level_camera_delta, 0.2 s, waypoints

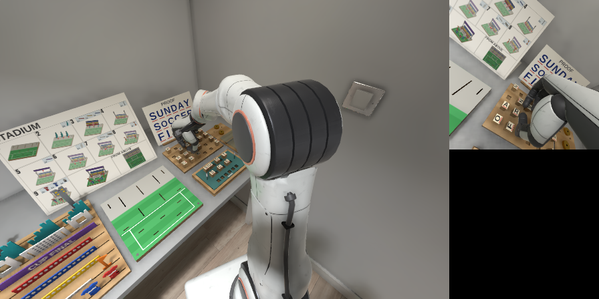R -161 583 603, 1 100 -1, -72 2 69, 5, tips 25 48 155, 26 86 157, 9 62 105, -14 57 94, -30 55 85. Camera 636, 0 70 72, 100 0 0

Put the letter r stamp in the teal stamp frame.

R498503501501500501501i500500500m500500500r500500499l500501499
